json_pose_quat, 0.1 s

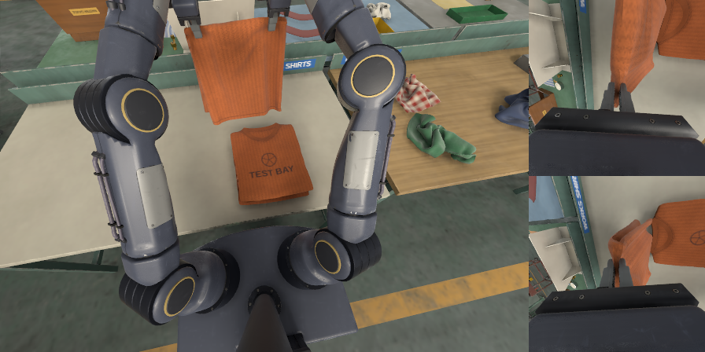R 643 -140 421, 42 0 -91, -91 -1 -42, 7. L 643 62 420, 42 0 -91, -91 0 -42, 8. Base. Camera 38 -13 671, 47 -8 -88, -18 -98 0
{"right": {"position": [0.643, -0.140, 0.421], "rotation": [0.153, -0.694, 0.687, -0.151], "gripper": 0.007}, "left": {"position": [0.643, 0.062, 0.420], "rotation": [0.153, -0.689, 0.692, -0.153], "gripper": 0.008}, "base": [0.000, 0.000, 0.000]}

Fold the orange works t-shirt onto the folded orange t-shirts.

{"right": {"position": [0.642, -0.140, 0.422], "rotation": [0.153, -0.693, 0.688, -0.151], "gripper": 0.006}, "left": {"rotation": [0.152, -0.688, 0.693, -0.154], "gripper": 0.004}, "base": [-0.002, -0.036, -0.001]}
